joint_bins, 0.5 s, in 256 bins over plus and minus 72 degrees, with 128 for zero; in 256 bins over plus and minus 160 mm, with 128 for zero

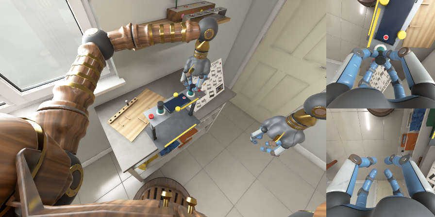R joints 91 84 -89 139 86 -95 47, 425 -410 249, 0 0 -100, 100 2 0, 38, tips 0 -29 179, 28 0 179, 0 29 178, -28 0 179. L joints 20 96 -85 97 96 -94 12, 648 -43 349, 0 0 -100, -41 91 0, 26, tips 0 22 177, 22 0 177, -1 -23 177, -23 0 178. Torso joints 429. Base. Camera 108 13 807, 60 13 -79, 21 -98 0

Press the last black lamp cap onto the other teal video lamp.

128 128 128 128 128 128 128 50 128 128 128 128 128 128 128 128 128 128 128 128 128 128 129 128 128 128 128 16 128 139 135 148 128 140 128 111 138 111 128 138 128 128 128 128
